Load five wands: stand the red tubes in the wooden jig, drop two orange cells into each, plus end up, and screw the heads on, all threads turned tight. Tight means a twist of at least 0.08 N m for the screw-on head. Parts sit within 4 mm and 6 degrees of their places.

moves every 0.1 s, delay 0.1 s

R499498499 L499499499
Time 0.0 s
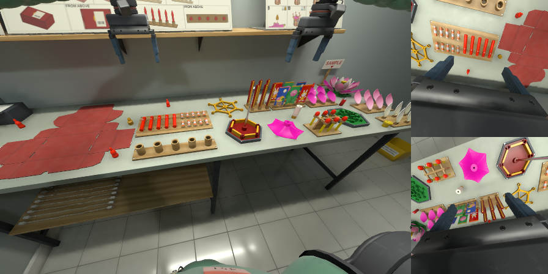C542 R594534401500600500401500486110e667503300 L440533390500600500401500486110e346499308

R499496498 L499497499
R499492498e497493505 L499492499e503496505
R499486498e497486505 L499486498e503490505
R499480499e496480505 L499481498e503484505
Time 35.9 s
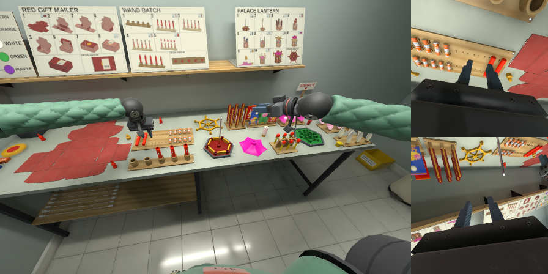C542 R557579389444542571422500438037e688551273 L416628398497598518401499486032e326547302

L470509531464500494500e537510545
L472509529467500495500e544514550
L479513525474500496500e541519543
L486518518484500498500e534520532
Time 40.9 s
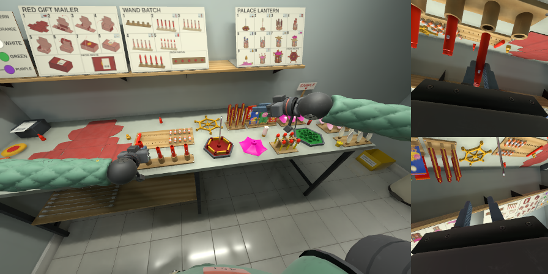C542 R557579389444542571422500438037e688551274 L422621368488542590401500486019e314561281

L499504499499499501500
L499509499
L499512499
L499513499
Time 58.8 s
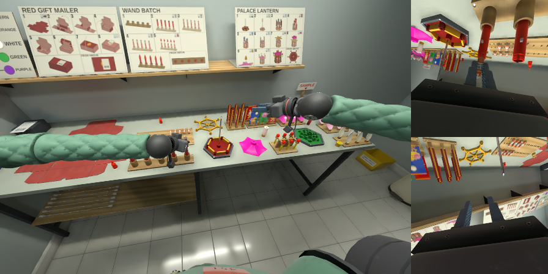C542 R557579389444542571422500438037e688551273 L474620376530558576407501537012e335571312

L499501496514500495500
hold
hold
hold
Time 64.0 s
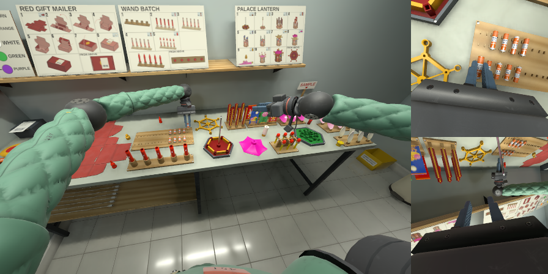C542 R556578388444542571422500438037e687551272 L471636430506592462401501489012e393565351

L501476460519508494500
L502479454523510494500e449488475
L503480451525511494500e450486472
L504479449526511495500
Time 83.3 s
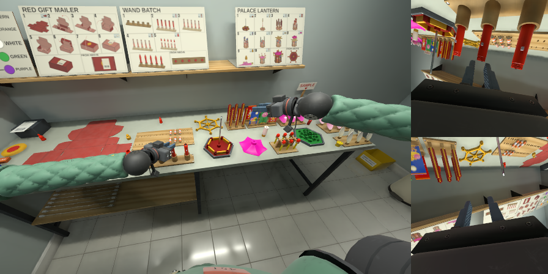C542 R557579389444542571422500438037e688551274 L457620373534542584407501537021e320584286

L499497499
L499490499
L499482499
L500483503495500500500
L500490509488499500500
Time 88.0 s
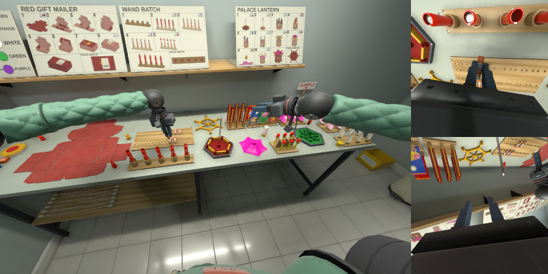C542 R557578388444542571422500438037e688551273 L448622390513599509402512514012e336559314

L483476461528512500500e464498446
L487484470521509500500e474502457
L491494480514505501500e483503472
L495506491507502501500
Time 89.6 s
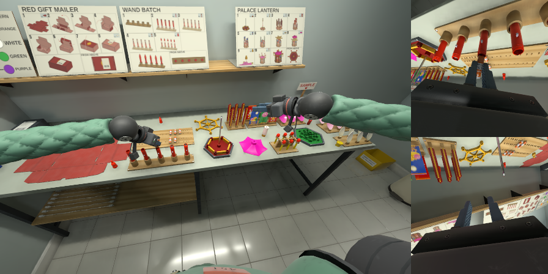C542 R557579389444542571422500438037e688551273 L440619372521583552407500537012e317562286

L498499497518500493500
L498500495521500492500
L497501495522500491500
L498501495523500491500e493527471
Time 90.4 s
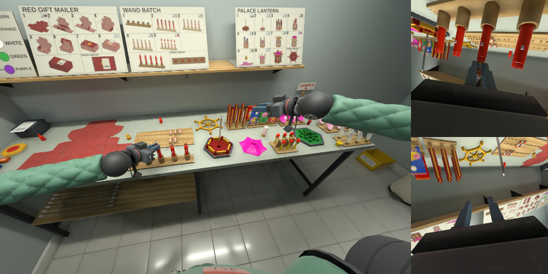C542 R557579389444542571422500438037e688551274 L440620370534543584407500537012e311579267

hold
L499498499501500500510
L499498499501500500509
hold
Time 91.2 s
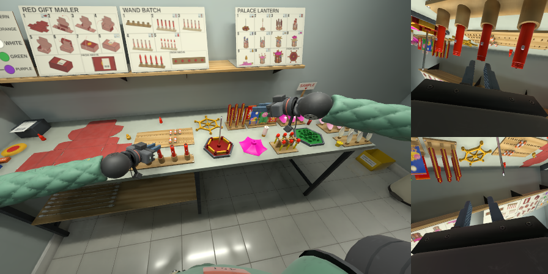C542 R557579389444542571422500438037e688551274 L440620370534542584407500537021e311579266

L500491498
L499482499
L500476501500501503500
L501477505500503507500
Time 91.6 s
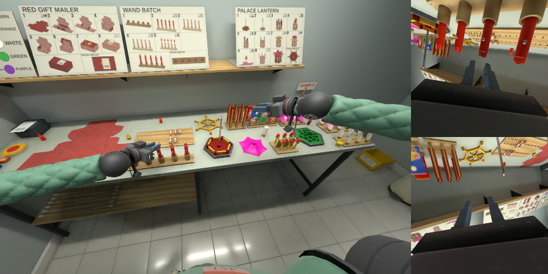C542 R557579389444542571422500438037e688551274 L440617370534542584407500537021e310578266

L503487512501507516500e505482522
L505498520502511525500e510478534
L508506528502516534500e516474546
L509509534502521541500e522465554
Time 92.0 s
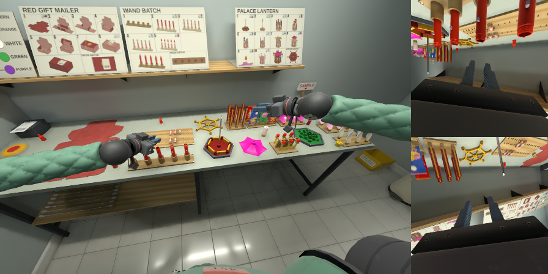C542 R557579390444542571422500438037e688551274 L441612376532548582414479546021e312570274

L510509538501525546500
L510509538500528547500
L511509537498530545500
L510509537497532544500e543443555
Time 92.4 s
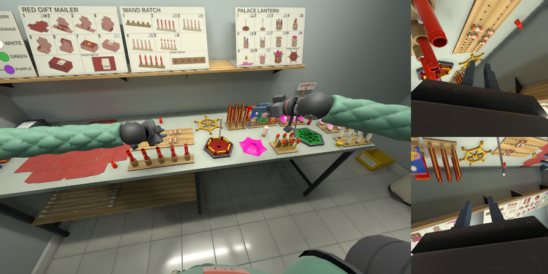C542 R557579389444542571422500438037e688551273 L446616391524564573464436568021e322554296

L510509539496534543500e550438554
L509508537495535540500
L509507537493536539500
L508508535492536536500
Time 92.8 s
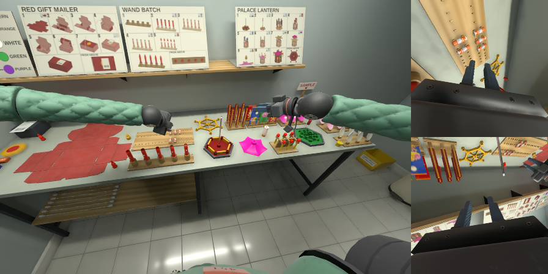C542 R557579389444542571422500438037e688551273 L450621408512578561540440569021e341529317

L508507532491535532500
L508507532491535530500
L507509528492530524500e543500529
L505515523492525518500e525527525
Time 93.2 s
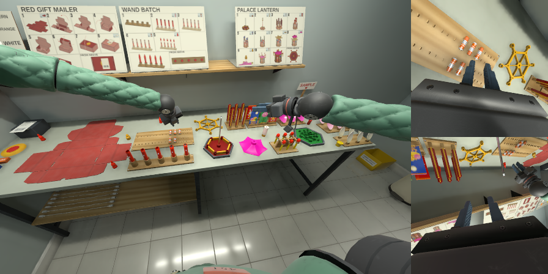C542 R557579389444542571422500438037e688551273 L454625422499588548590480539021e365513331

L501527517494516511500e509547520
L498538513498508505500e509546518
L498537508500503502500
L499526505
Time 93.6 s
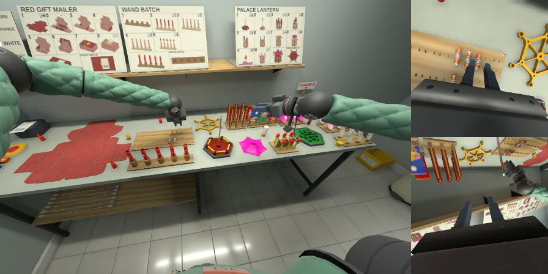C542 R556579389444542571422500438037e688550273 L455636431494591541599500515021e371525338

L500513501
L500503500
hold
L499499499
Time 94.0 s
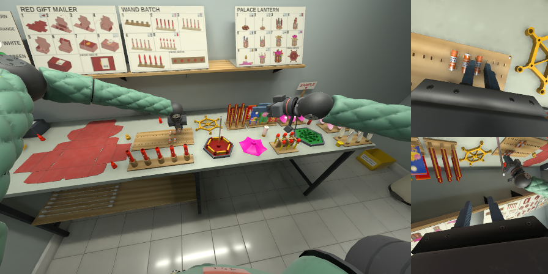C542 R557579388444542571422500438037e688551272 L455644433494591541599500515021e372531340

hold
L499503499
L499509499
L499513499501500500500
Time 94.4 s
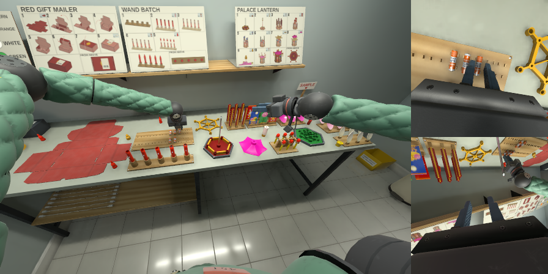C542 R556579388444542571422500438037e688551273 L455644433494591541599500515021e372531341

L499513499
L499508498
L499503498500500500479
hold
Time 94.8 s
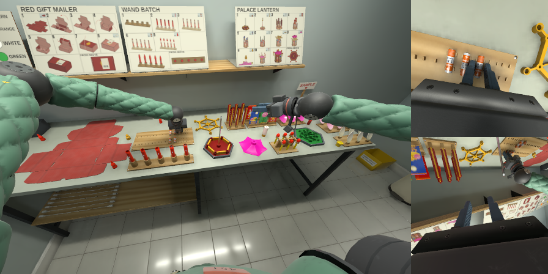C542 R556579388444542571422500438037e688551273 L455650433494591542599500515021e373535341

hold
hold
L499499499
L499493499
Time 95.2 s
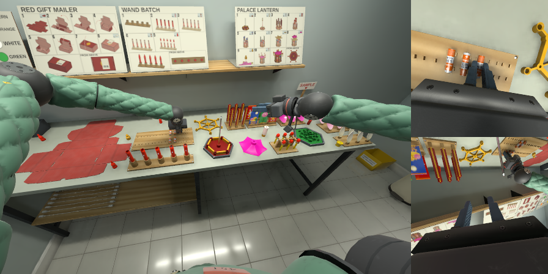C542 R556579389444542571422500438037e688551273 L455650433494591542599500515012e373535342

L499483499
L499466499e500484497
L499451497500498499500e498476494
L498447493501493496500e492476490
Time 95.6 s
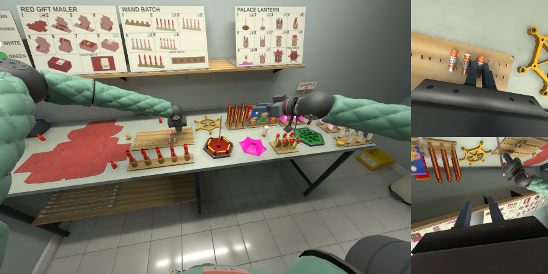C542 R557579388444542571422500438037e688551272 L455644432494591542599500515012e372531340

L496457485502486492500e488485489
L493471477502476485500e478496485
L491482468502466479500e471506482
L489488461502459475500e465512478
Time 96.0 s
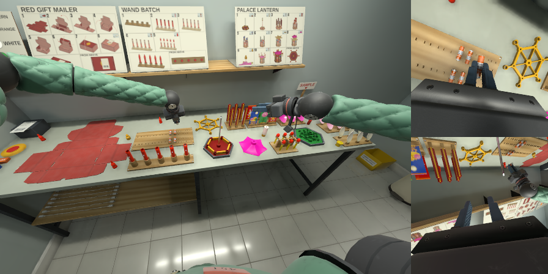C542 R556579388444542571422500438037e687551273 L454625427496590543593488534012e364522334

L490489459502457474500e463517476
L489489457501456472500e463520474
L489489457500456472500e465522473
L490488457499455471500e464524470
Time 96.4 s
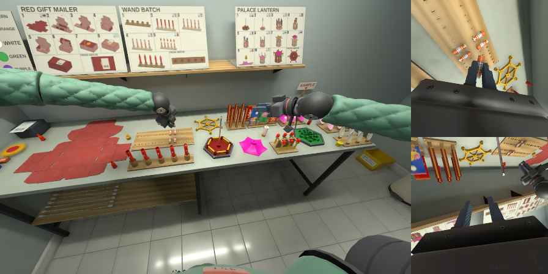C542 R557579389444542571422500438037e688551273 L449621410503589545545458579012e347527322

L490489457498456471500e466525469
L489489456497455470500e467526467
L489489456496454468500e469526465
L489489457495455469500e472525465
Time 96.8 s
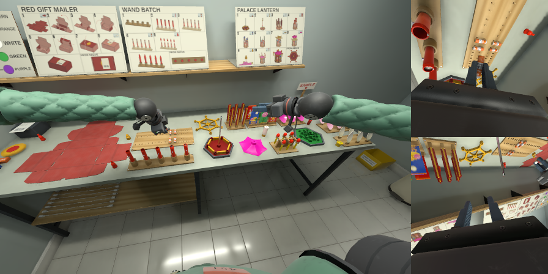C542 R557579389444542571422500438037e688551273 L445616392511587548468458585012e331537307

L490490460495460472500e476522467
L492491466495467475500e479518469
L493495475496475481500
L496502484497485488500
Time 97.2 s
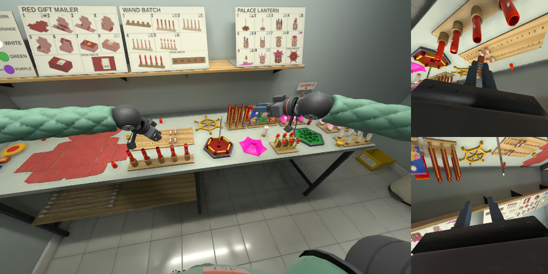C542 R557579389444542571422500438037e688551273 L441612376518585550414489550012e320546292

L498509492498493494500
L499513497
L499508499500499500500
hold
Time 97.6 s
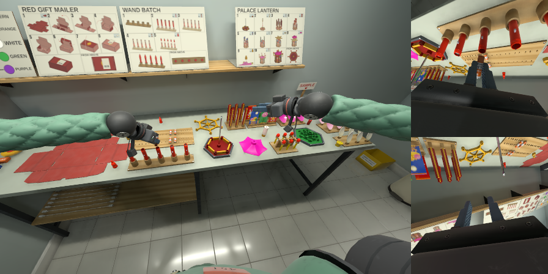C542 R557579389444542571422500438037e688551274 L440615372521584550407500537012e317550288

hold
hold
L500501499501501500500
L501504499
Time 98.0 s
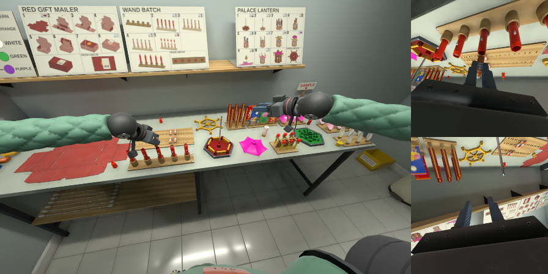C542 R557578389444542571422500438037e688551273 L440616372520584550407500537012e317550288

L500505499
L500504500
L500502500503500499500
L500500500507500497500
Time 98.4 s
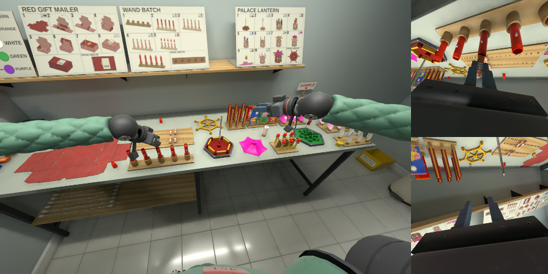C542 R557579389444542571422500438037e688551273 L440618372520584551407500538012e318552288

L499500499512500495500
L498500497517500493500e490519479
L497500496521500492500
L498500495522500491500
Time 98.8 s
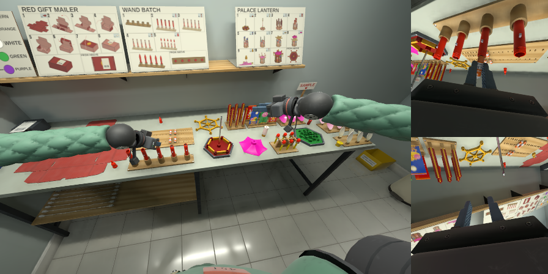C542 R557579389444542571422500438037e688551273 L440619372525573563407500537012e315557282

L498502495522500491500
L498503495522500492500
L498500496514500495500
L499499497
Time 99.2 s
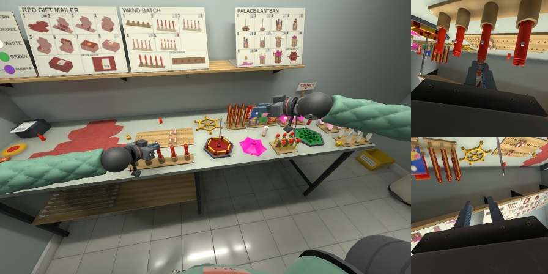C542 R557579389444542571422500438037e688551274 L440620371533547582407500537012e311571271

L500499499501500499500
hold
hold
L499499499500500500510
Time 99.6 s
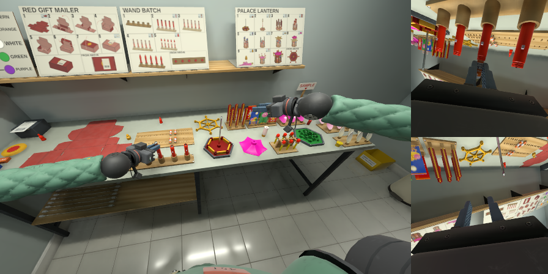C542 R557579389444542571422500438037e688551274 L440620370534542584407500537012e310573269

L499499499500500500509
hold
hold
hold
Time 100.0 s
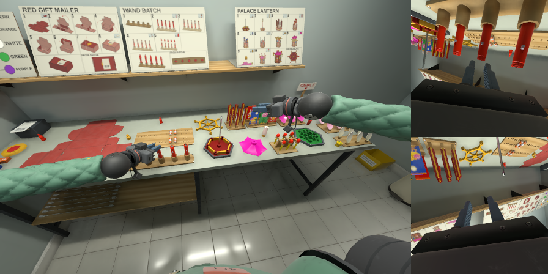C542 R557579389444542571422500438037e688551274 L440620370534542584407500537021e310573269

hold
L499497498
L499489498
L500480499500501501500e499488503
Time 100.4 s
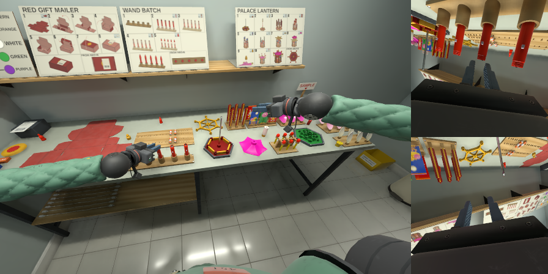C542 R557579389444542571422500438037e688551274 L440619370534542584407500537021e310573268

L501476502501502505500e499481508
L501478505501504510500e503481513
L503489511501509521500e506477523
L505501516502514531500e513474535
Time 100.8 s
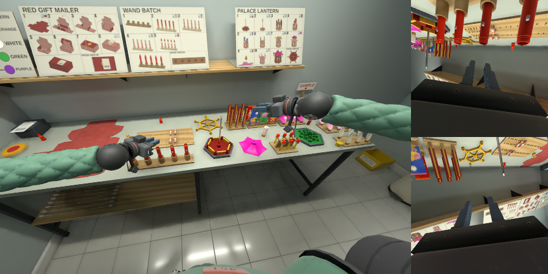C542 R557579389444542571422500438037e688551274 L440611372533545583410490541021e310567271

L507508521502519540500e517465545
L507510523501523545500e522456549
L508509525500527546500e529449552
L508510525499530546500e535443552
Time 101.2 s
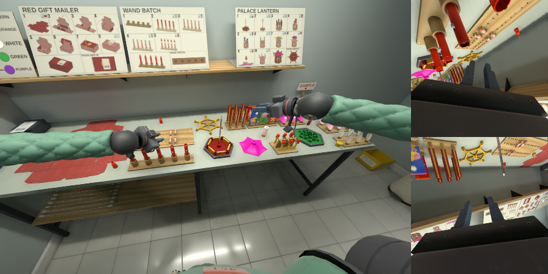C542 R557579389444542571422500438037e688551274 L443615381526560576447443563021e317552287

L507510525498533547500e544435553
L507510525496535546500e550430550
L507509525495537543500e560430548
L507509524493538540500e567432544
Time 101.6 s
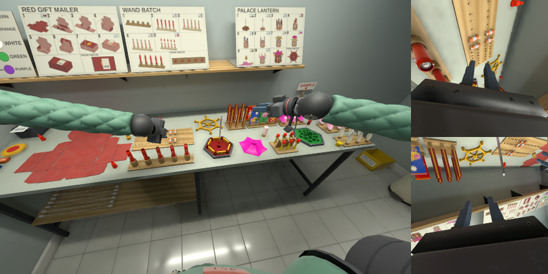C542 R557579389444542571422500438037e688551273 L447620393514576563527435571021e334526307

L506508523492537537500
L506507522491537534500
L505508521491535531500e566465531
L504510519491531525500e539498526
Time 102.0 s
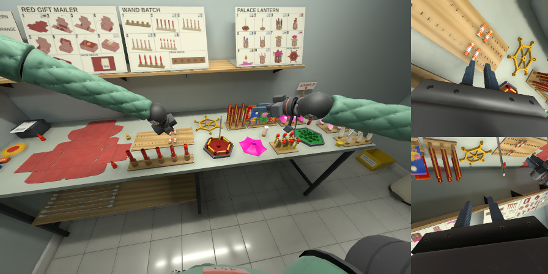C542 R557579389444542571422500438037e688551273 L450624403502587550586474543021e361499322

L502519515492525519500e511532524
L500533513495516511500e492559523
L498540511498507505500e484570519
L498535508499503502500e487563514
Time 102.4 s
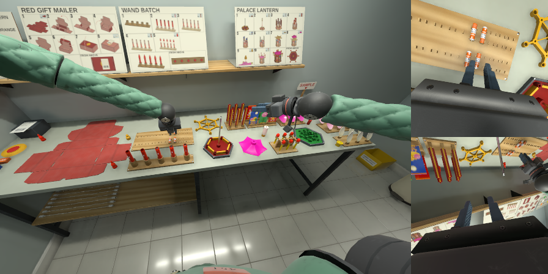C542 R556579389444542571422500438037e687550274 L450635410494591541599499516021e368506331

L499524505e490546508
L501509501501500500500e497524505
hold
hold
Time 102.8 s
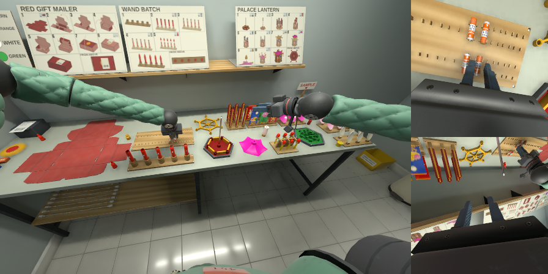C542 R557579388444542571422500438037e688551272 L451644412494591541599501514021e363525333

hold
hold
hold
L498499499
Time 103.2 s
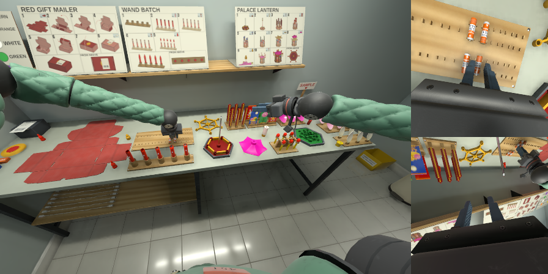C542 R557579389444542571422500438037e688551273 L451644412494591541599500514021e363525334

hold
L499498499
hold
hold
L500505499e498518503
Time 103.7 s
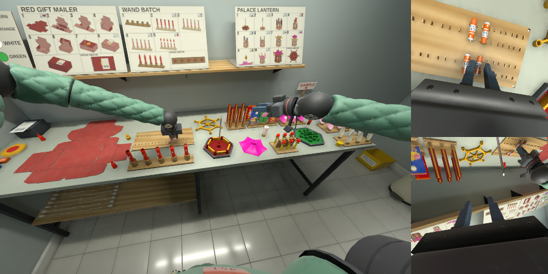C542 R557579389444542571422500438037e688551273 L450644412494591541599501514021e363525333

L500511499e493529502
L498515499e497529504
L499512499501500499500
L500507498
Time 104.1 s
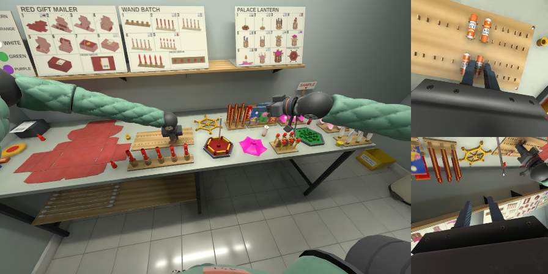C542 R557578389444542571422500438037e688551273 L450648412494591541599501514021e360533333

L500501498501500500479
L500499499
hold
hold
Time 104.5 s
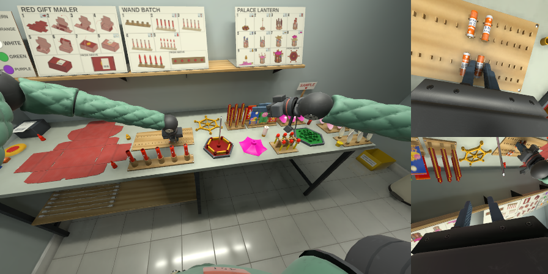C542 R557579389444542571422500438037e688551273 L451650412494590542599500514013e360534334

L499498499
L499490499
L499478499
L499461498500499499500
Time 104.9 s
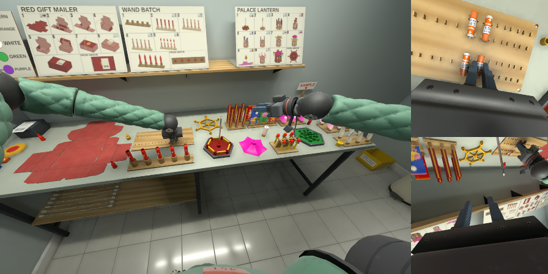C542 R557579389444542571422500438037e688551273 L451649412494591542599500514012e360534333

L499449497500497498500e496474491
L496451493501491495500e491479488
L492459488502483490500e485490485
L486473481502472483500e475504480
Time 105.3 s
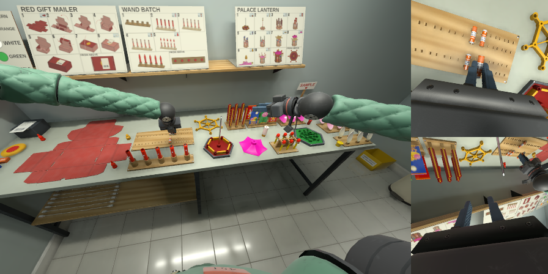C542 R557579388444542571422500438037e688551273 L450631411495590542598496520012e356524328

L483484475503464478500e468516476
L481489470503457473500e462523470
L480489468502453471500e463526468
L479488467500452470500e464526465
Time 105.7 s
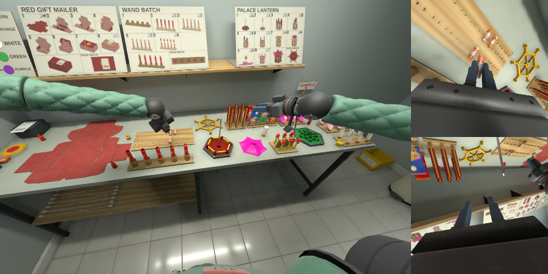C542 R557579389444542571422500438037e688551273 L444622401501589545571468563012e341528316

L480487468499453470500e467526464
L480488468498453469500e466527460
L480489468498453469500e469525459
L479489468497454469500e473522458
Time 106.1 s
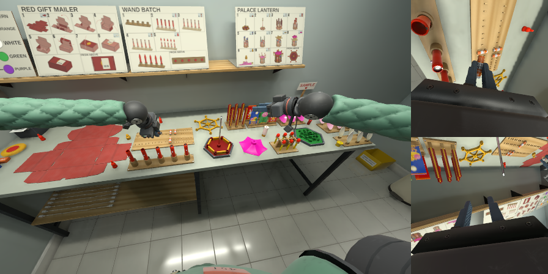C542 R557579389444542571422500438037e688551273 L435617388508588547494454588012e325538299

L479489468495454468500e475521456
L481488470495458470500e477516457
L484490474495464474500
L487494480496473480500
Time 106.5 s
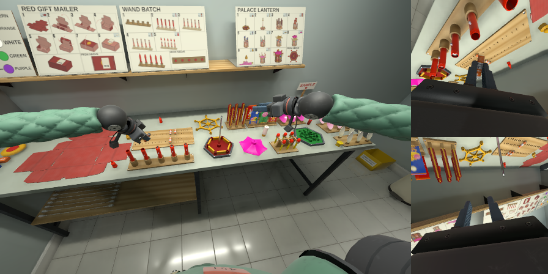C542 R557578389444542571422500438037e688551273 L427613375516585549425478563012e314547280

L491501487497481486500
L495507493498490492500
L499513497
L499510499
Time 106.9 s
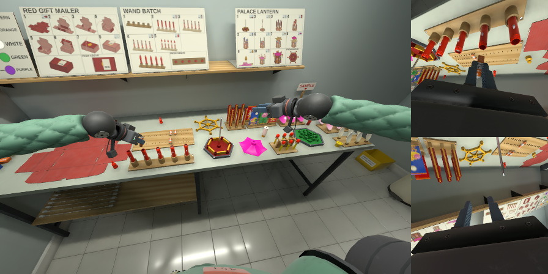C542 R557579389444542571422500438037e688551274 L423614370520584550407499538012e310551270

L500502499500500500500
hold
hold
hold
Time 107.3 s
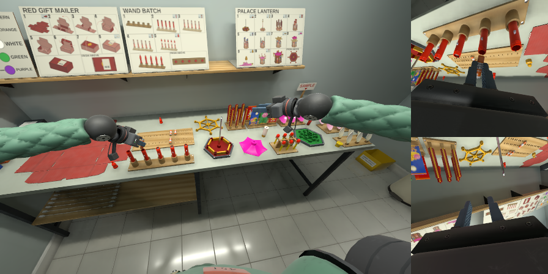C542 R557579389444542571422500438037e688551274 L423616369520584550407500537012e309553270

L499499499
L499501499
L499504499501499499500
L500506500
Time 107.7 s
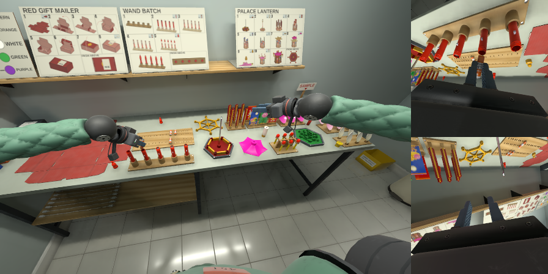C542 R557579389444542571422500438037e688551274 L423617369520584550407500537012e309553270

L500505500
L500504500501500499500
L500501500504500499500
L499500500509500497500
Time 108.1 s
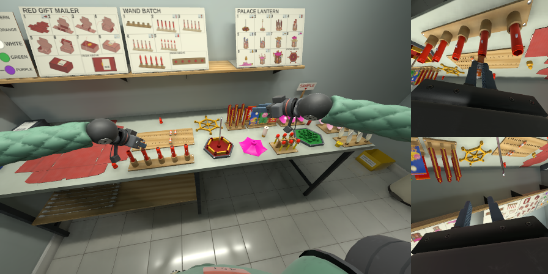C542 R557579389444542571422500438037e688551274 L423620370521583552407501536012e309554270

L499500498515500494500
L498501496520500492500
L498500495522500492500
L497502495522500491500
